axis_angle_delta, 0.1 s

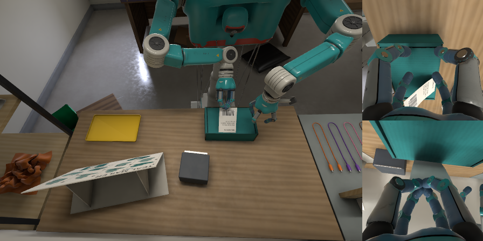R 461 -67 159, 72 -3 -69, 47 76 45, 0, tips 0 -8 121, 6 0 122, 0 5 122, -5 0 118. L 510 73 152, 0 0 -100, 75 67 0, 52, tips 0 32 123, 32 0 123, 0 -33 123, -32 0 123. Base. Camera 919 -212 810, -52 -6 -85, 0 100 -7

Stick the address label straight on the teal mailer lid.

right position: -1.5 0.0 -1.8; rotation: 0.94 -0.06 0.33 1.4; gripper: 0.1; thumb: -0.1 1.2 -0.8; index: -2.2 -0.1 -1.7; middle: 0.0 -2.5 -1.9; ring: 1.6 0.0 -1.2
left position: 0.0 0.0 0.0; gripper: 5.2; thumb: 0.0 0.0 0.0; index: 0.0 0.0 0.0; middle: 0.0 0.0 0.0; ring: 0.0 0.0 0.0
base: 0.0 0.0 0.0
